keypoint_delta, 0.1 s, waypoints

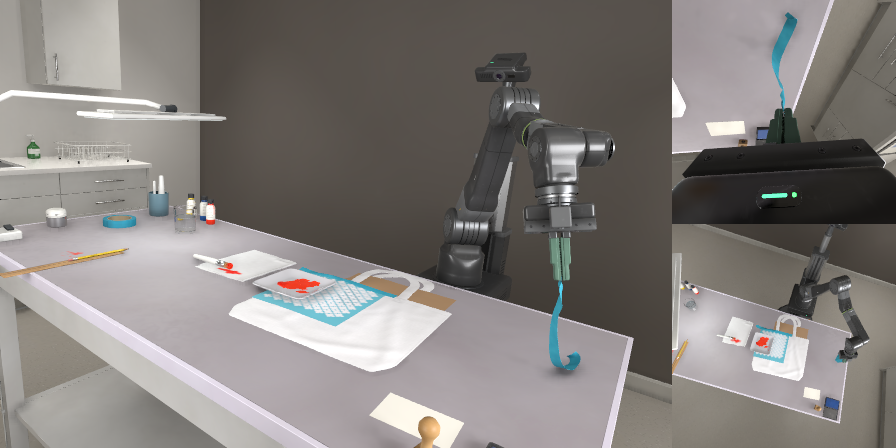R 412 241 752, 8 94 -33, 93 -19 -32, 1. Camera 450, 2 23 97, 100 -7 0

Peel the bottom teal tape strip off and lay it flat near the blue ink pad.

R493511491503500503496503508
